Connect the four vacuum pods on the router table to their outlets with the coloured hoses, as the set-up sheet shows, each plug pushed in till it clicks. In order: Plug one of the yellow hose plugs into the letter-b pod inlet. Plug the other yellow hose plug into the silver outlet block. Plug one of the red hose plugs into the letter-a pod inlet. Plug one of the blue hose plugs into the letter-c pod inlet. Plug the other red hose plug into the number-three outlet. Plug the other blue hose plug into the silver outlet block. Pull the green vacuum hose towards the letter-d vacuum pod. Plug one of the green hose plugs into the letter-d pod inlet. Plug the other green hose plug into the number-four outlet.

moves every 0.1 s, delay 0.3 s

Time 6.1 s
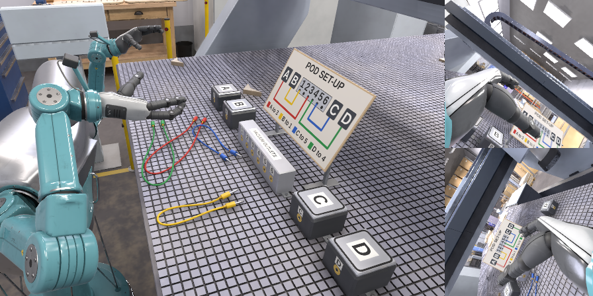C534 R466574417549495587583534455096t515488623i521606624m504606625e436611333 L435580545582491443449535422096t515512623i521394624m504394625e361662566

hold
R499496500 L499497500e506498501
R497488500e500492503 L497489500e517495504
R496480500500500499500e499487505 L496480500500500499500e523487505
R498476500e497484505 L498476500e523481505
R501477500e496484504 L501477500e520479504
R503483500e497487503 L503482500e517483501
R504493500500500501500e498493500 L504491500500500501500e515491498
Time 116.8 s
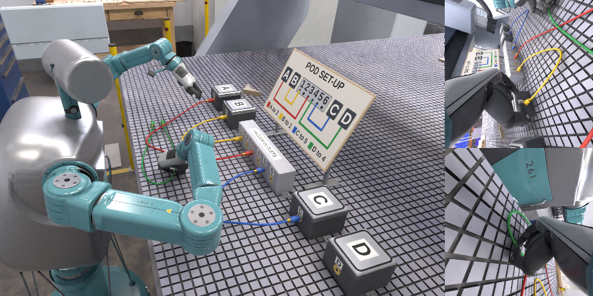C534 R462668462507588547401499515000t518536607i519553608m506543573e490633369 L474637544537588530438500578014t517473606i517432608m507457574e382620573

R516499460t503521486i505481486m500500497
R515500460t503522485i505480485m500500497e482496465
R515500460m500500497
R516500460m500500497
R516501459m500500497
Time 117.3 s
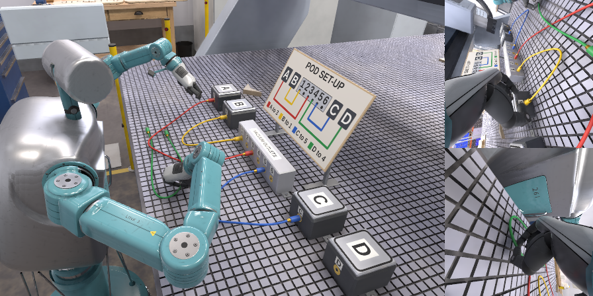C534 R470666441507588548401499515000t518537607i519552608m506544568e483633349 L474637544538588530438500578014t517473606i517432608m507457574e382621573

R516501460m500501498
R516501460m500501498
R516501460m500501499
R515501460
R513501464
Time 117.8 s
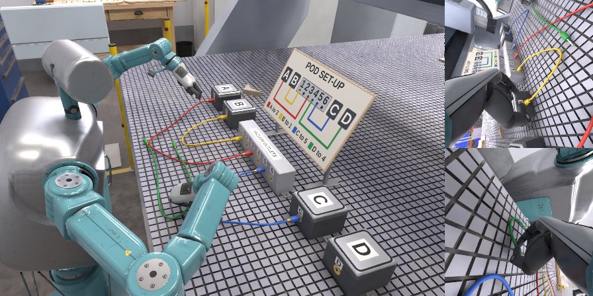C534 R478667420507588548401499515000t518537607i519552608m506544564e471631333 L474637544537588530438500578014t517473606i517432608m507457574e382621573

R510501472
R507501483
R504500493
R501500498
hold
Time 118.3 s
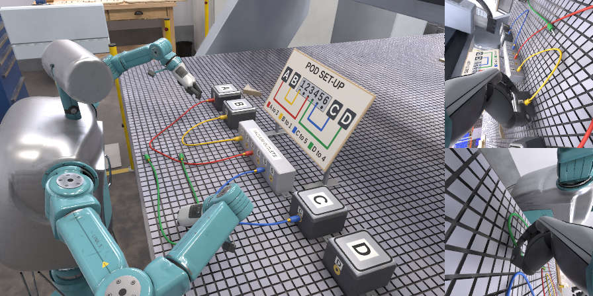C534 R484667401506588548401499515000t518537607i519552608m506545563e462630324 L474637544537588530438500578014t517473606i517432608m507457574e382621573

hold
hold
B500499500
B500491500
B499476500
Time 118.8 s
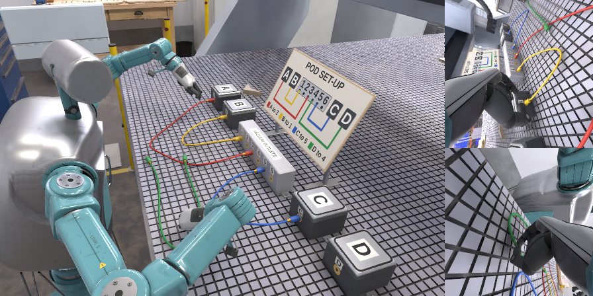C534 R485667399506588547401499515000t518537607i519552608m506545563e461630324 L474637544537588530438500578014t517473606i517432608m507457574e382621573

B498461500
B498451500
B499448500
B499452500
B499463500
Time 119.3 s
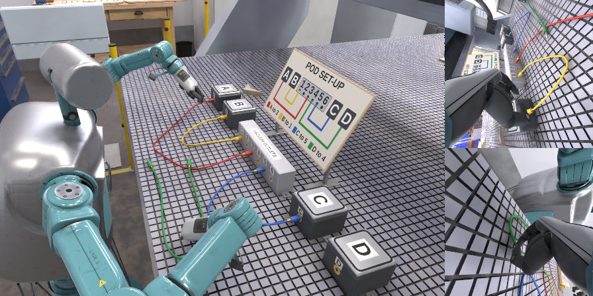C534 R489667387507588547401499515000t518537607i519552608m506545563e464630315 L478637533538588530438500578014t517473606i517432608m507457574e384621565

B499479500
hold
hold
hold
hold
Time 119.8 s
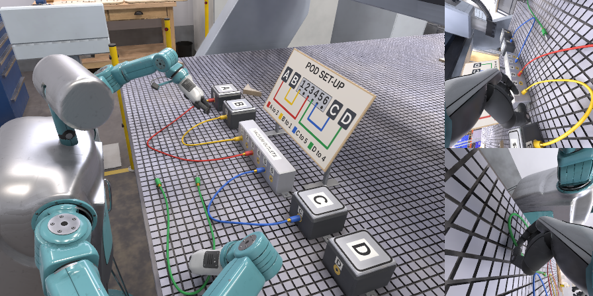C534 R495667368506588548401499515000t518537607i519552608m506545563e470630293 L484637513537588530438500578014t517473606i517432608m507457574e391621543

hold
hold
R495505498500493500500
R491509496500487499500t502515490i503487490m500500502
R493507498500489499500t500501497i500503497m500498504
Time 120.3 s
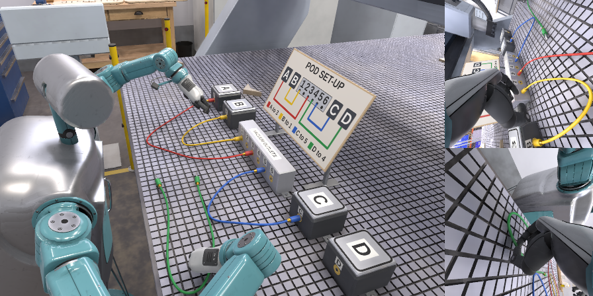C534 R494667369506588547401499515000t518537607i519552608m506545563e470630294 L483637515537588530438500578014t517473606i517432608m507457574e391621544

Rt499490500i498515500m500499509
R499500500t499486501i498517500m500499505
Rt499487502i498515500m500500503
Rt499494500i499506500m500500504
Ri500501500
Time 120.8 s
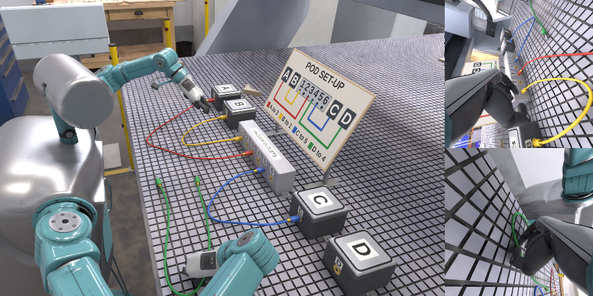C534 R491669368501588548400500502005t517532606i518561607m506543569e472631295 L483637515537588530438500578014t517473606i517432608m507457574e391621544

R500499500t500501500
Ri500499500
R500497500
R500496500
R500491500
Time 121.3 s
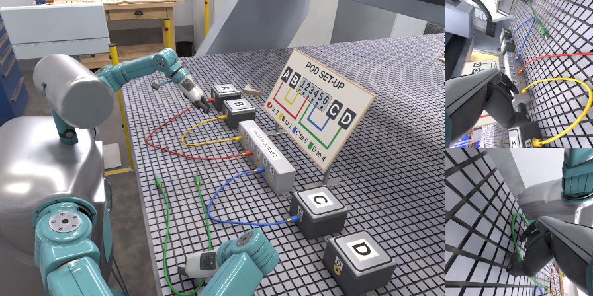C534 R491669368501588548400500502018t517524607i517570607m506543574e471631295 L483637514537588530438500578014t517473606i517432608m507457574e391621544

R500486502
R499481510500499500500
R497478521
R495480535500498501500
R493483544501497500500e528498529
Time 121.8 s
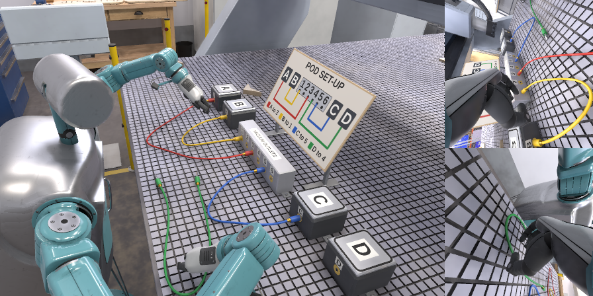C534 R491665369501588548400500502017t517525607i517570607m506543574e472630295 L483637514537588530438500578014t517473606i517432608m507457574e391621544

R492486549501496500500e530497535
R492488550500497500500e529498538
R493491551500497500500e527499541
R492493551501497500500e524498543
R492494551501497500500e521497545
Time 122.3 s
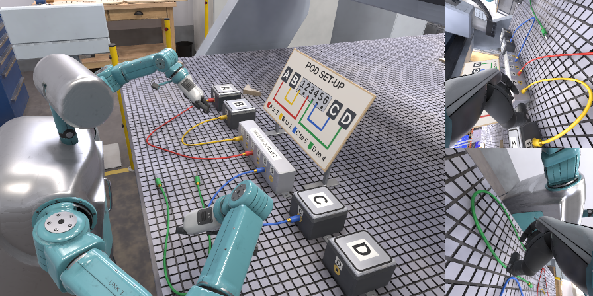C534 R488655389498588548400500497017t517525607i517570607m506543574e484629307 L483637514537588530438500578014t517473606i517432608m507457574e391621544

R492495551501497500500e518497546
R492497551501497500500e514497547
R492499551500498500500e511497548
R492500551500497500500e508497550
R493503551501497500500e504498549
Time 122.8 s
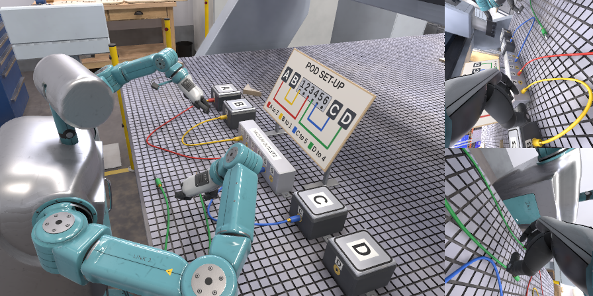C534 R484652416495588548400500491017t517525607i517570607m506543574e497628331 L483637514537588530438500578014t517473606i517432608m507457574e391621544

R493506550501497500500e500499548
R492510547501498499500e497501545
R494515535501498499500
R497517522
R499511509
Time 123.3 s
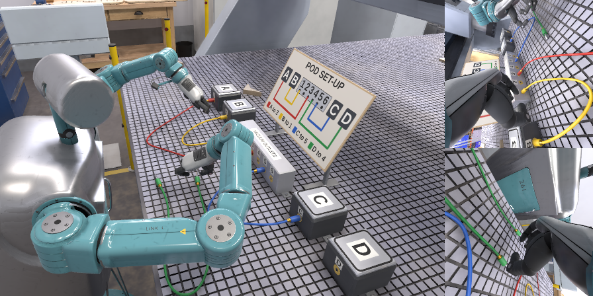C534 R480654443492588547401499486017t517525607i517570607m506543574e500626357 L483637514537588530438500578014t517473606i517432608m507457574e391620544

R500504502500500500500
hold
hold
R500500500
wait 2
R503506500t500500499i500499500
R505512501500501500500t501504498i501495498m500500498
R505516501t500501500i500499500m500501500
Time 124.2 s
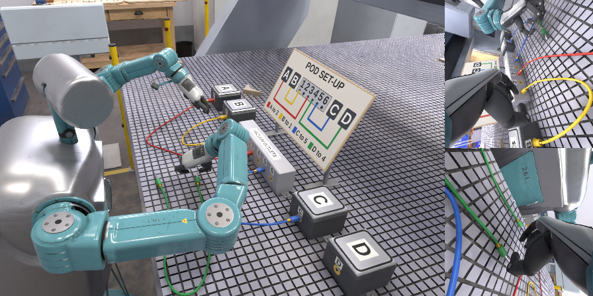C534 R479659451492588547401500484017t517525607i517570607m506543574e499629367 L483637514537588530438500578014t517473606i517432608m507457574e391620544

R504516501501501500500t501505499i501495499m500500499
R502515501t500500501i500501502m500500501
R501513500t500501500i500498500
R500510500t500498501i500502501
R500507500i500501500e501500499
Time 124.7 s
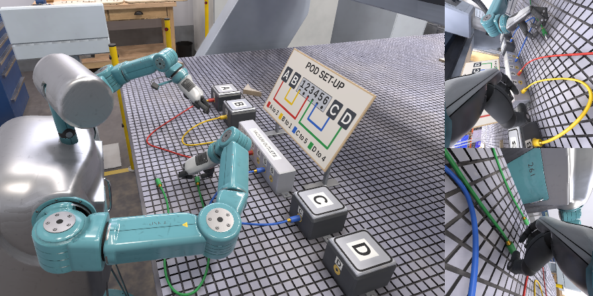C534 R481665451493587548401500485012t517528606i518566607m506544573e499632367 L483637515537588530438500578014t517473606i517432608m507457574e391620544

hold
R500501500
hold
hold
hold
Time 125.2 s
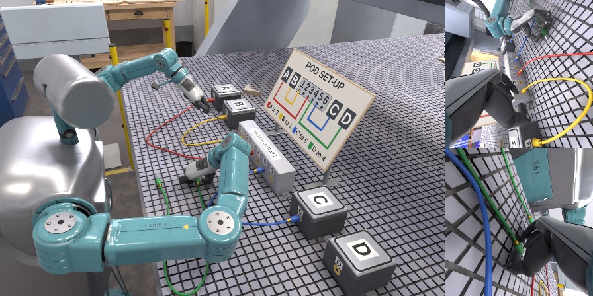C534 R481669451493587548401500485014t517527607i518567607m506543574e499634367 L483637515537588530438500578014t517473606i517432608m507457574e391621544

Rt500505500i500495500
R500501500
Ri500495500
R500500500t500502500i500495500
Ri500495500
R500500500t500502500i500495500
R500500500t501502498i501497498
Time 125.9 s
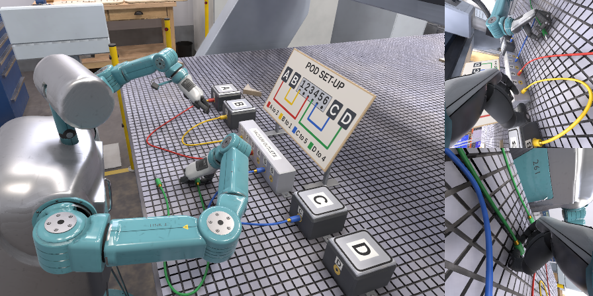C534 R481670451493587548401500485006t517531607i518562608m506543574e499634367 L483637514537588530438500578014t517473606i517432608m507457574e391621544

R500499500t501511494i502490494m500500497
R500494500t502518489i504484489
R500487500t502519489i504483488m500500497
R500480500t502517491i504483490m500500497
R500475500t501512494i503487493m500500497
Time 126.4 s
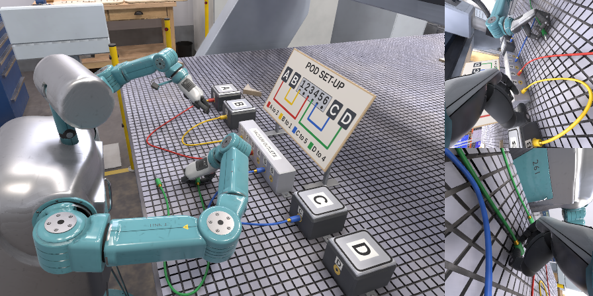C534 R481669451493587548401500486003t518533606i518559607m506543572e499634367 L483637515537588530438500578014t517473606i517432608m507457574e391621544

R500475500t501508497i502490496m500500497
R500480500i502490495m500500497
R500489500m500500497
R500496500
Rm500500497
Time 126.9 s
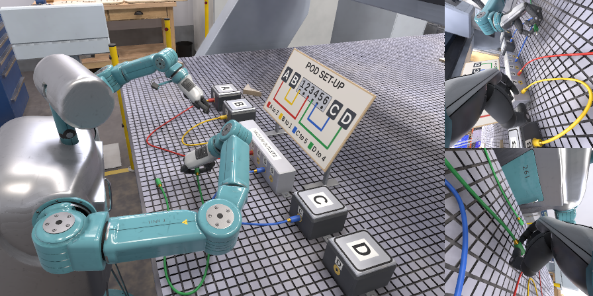C534 R481658451493587548401500485002t518534606i518559608m507544568e499629367 L483637514537588530438500578014t517473606i517432608m507457574e391621544

hold
hold
R509497493499505500500t500508496m500501499e501495489
R519494485499510500500e503493478
R527492476499514500500e504494468
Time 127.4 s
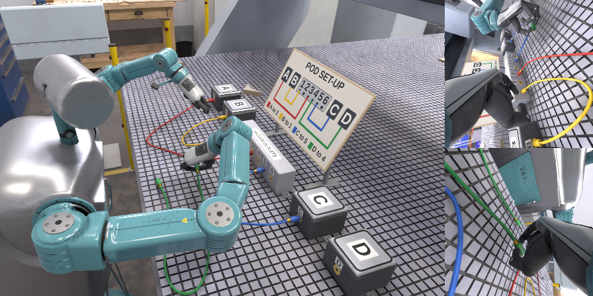C534 R481656451493587548401500485002t518534606i518559608m507544563e499628368 L483637514537588530438500578014t517473606i517432608m507457574e391621544

R532492471499517500500e503495463
R535490469499518500500
R535490468498519500500
R535493468498519500500t501509496i502489494
R535495467498520500500t501511495i503487492
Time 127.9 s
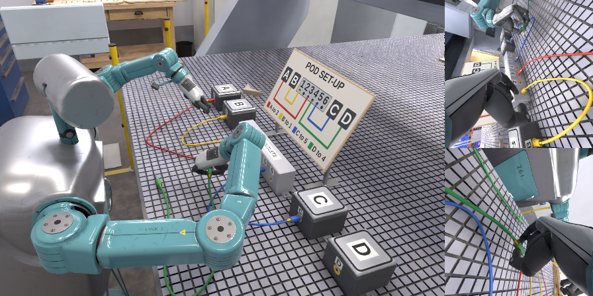C534 R494653441504588547400500508003t518534606i518559608m507545563e500626356 L484637515537588530438500578014t517473606i517432608m507457574e391621544

R533496466499520501500e493496463
R532498465499521501500t501510496i503488493m500501500e492495464
R531500463499521500500t501508496i502490494e490497465
R530501462498520500500e489500468
R527501461499519501500i499490494e487500468
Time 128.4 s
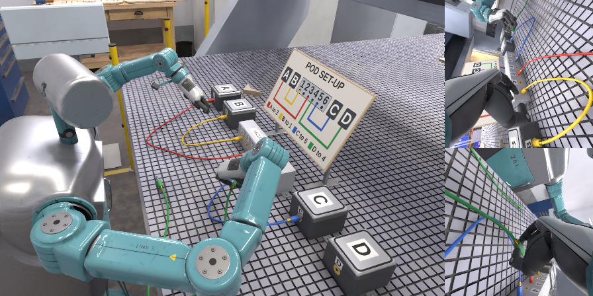C534 R512650423519589541409500542003t518534606i519559608m507545563e498624337 L483637514537588530438500578014t517473606i517432608m507457574e391620544

R526503460499518501500e486501469
R524504458499517500500e485501470
R522504457499516500500e484501472
R519504457499514501500e484501475
R518504456499513501500e484501477
